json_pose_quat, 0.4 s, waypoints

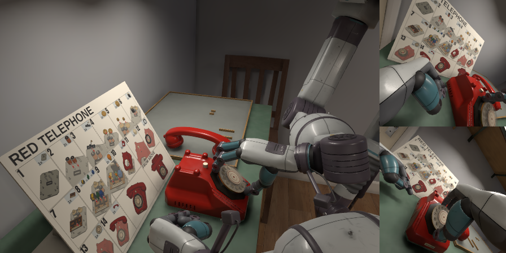R 629 36 87, 26 -50 -83, 63 -56 54, 74, tips 22 9 153, 29 104 154, 6 103 154. L 772 87 47, -52 -74 -41, -84 54 8, 0, tips 29 -53 100, 26 -59 153, 8 -54 93. Base. Camera 925 522 503, -31 -84 -44, -94 34 1
{"right": {"position": [0.629, 0.036, 0.087], "rotation": [0.293, 0.884, 0.364, 0.025], "gripper": 0.074, "thumb": [0.022, 0.009, 0.153], "index": [0.029, 0.104, 0.154], "middle": [0.006, 0.103, 0.154]}, "left": {"position": [0.772, 0.087, 0.047], "rotation": [0.492, 0.421, -0.727, 0.227], "gripper": 0.000, "thumb": [0.029, -0.053, 0.100], "index": [0.026, -0.059, 0.153], "middle": [0.008, -0.054, 0.093]}, "base": [0.000, 0.000, 0.000]}

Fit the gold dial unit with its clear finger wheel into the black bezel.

{"right": {"position": [0.630, 0.035, 0.088], "rotation": [0.291, 0.882, 0.369, 0.023], "gripper": 0.060, "thumb": [0.023, 0.028, 0.152], "index": [0.029, 0.092, 0.154], "middle": [0.006, 0.098, 0.154]}, "left": {"position": [0.773, 0.086, 0.047], "rotation": [0.488, 0.423, -0.728, 0.230], "thumb": [0.030, -0.055, 0.100], "index": [0.025, -0.061, 0.154]}}
